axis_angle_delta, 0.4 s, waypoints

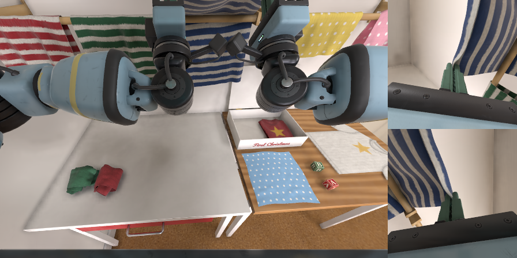R 551 -145 741, 76 4 65, -65 -5 76, 2. L 544 45 741, 76 5 64, 64 5 -76, 2. Base. Head 0 45. Camera 153 0 750, 71 0 -71, 0 -100 0

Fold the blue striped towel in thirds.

right position: -1.0 0.0 8.0; rotation: 0.07 -0.96 -0.26 1.8; gripper: 0.3
left position: -1.0 0.0 8.0; rotation: 0.18 -0.98 -0.03 2.1; gripper: 0.3
base: 0.0 0.0 0.0
